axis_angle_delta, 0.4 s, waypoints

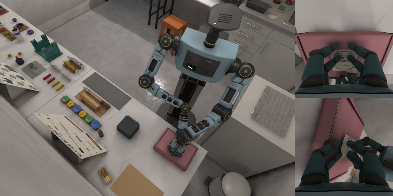R 453 79 105, 71 24 -66, 63 21 75, 12, tips 19 -14 131, 19 14 131, -19 14 131, -19 -15 132. L 535 70 96, 9 -2 -100, -21 -98 0, 18, tips 19 17 131, 19 -17 131, -19 -14 130, -19 17 131. Base. Camera 953 -18 1253, -51 -17 -84, -42 91 7

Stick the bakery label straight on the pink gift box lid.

right position: -2.5 -0.7 0.8; rotation: -0.40 0.29 -0.87 0.5; gripper: 1.2; thumb: 0.0 0.0 0.0; index: 0.0 0.0 0.0; middle: 0.0 0.0 0.0; ring: 0.0 0.1 -0.1
left position: 0.0 0.0 -0.4; rotation: 0.04 -0.99 0.11 0.8; gripper: 1.8; thumb: 0.0 -0.1 0.0; index: 0.0 0.0 0.1; middle: 0.0 -0.7 0.3; ring: 0.0 0.3 0.2
base: 0.0 0.0 0.0
